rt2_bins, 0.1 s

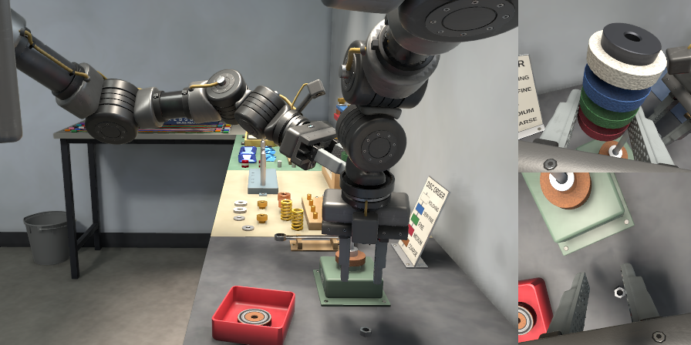R 555 -168 72, 15 17 -97, 75 -67 0, 34. L 643 -53 188, 37 -85 -38, -92 -40 0, 46. Base. Camera 69 -689 384, 50 83 -23, 86 -52 1

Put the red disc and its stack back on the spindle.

0 124 121 125 120 135 123 181 123 122 127 128 128 128 171 128 128 128
